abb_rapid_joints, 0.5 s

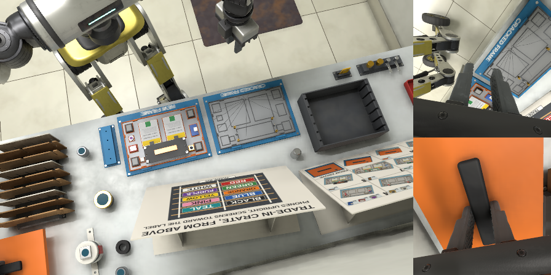R joints 69 74 -68 64 -96 90 -79, 422 -582 68, 0 0 -100, -92 38 0, 23. L joints 122 70 -102 130 -70 97 -30, 310 255 201, 0 0 -100, 100 -1 0, 25. Torso joints 327. Base. Camera 685 -84 989, -25 15 -96, 58 81 -2
T_ROB_R: MoveAbsJ [69.2,74.5,-67.7,63.9,-95.9,89.6,-79.1], vmax, fine, tool0;
T_ROB_R: g_MoveTo 23.3;
T_ROB_L: MoveAbsJ [121.8,69.8,-101.9,130.5,-69.9,96.9,-29.6], vmax, fine, tool0;
T_ROB_L: g_MoveTo 24.9;
Set_torso [326.8];
Set_base [0.0,0.0,0.0];

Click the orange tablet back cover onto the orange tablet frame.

T_ROB_R: MoveAbsJ [73.1,77.3,-65.2,73.3,-95.9,96.9,-72.7], vmax, fine, tool0;
T_ROB_R: g_MoveTo 13.3;
T_ROB_L: MoveAbsJ [121.8,69.9,-101.9,130.5,-69.9,96.9,-29.6], vmax, fine, tool0;
